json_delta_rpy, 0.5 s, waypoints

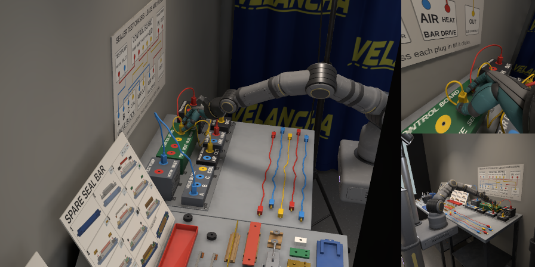R 712 -29 89, 64 28 -72, 36 -93 -5, 16, tips 13 19 104, 13 59 105, 5 36 62. Base. Camera 341 1757 969, 15 -88 -44, -98 -19 3

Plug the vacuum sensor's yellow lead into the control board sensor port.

{"arm": {"position": {"x": 0.0, "y": 0.4, "z": -0.1}, "rotation": {"roll": -0.1, "pitch": 0.0, "yaw": 0.0}, "grip": 0.06, "thumb": {"thumb_x": 0.1, "thumb_y": 7.5, "thumb_z": 0.0}, "index": {"index_x": 0.1, "index_y": -7.2, "index_z": 0.1}, "middle": {"middle_x": 0.0, "middle_y": 0.0, "middle_z": 0.1}}, "base": {"forward": 0.2, "left": -0.1, "turn_left": 0.0}}
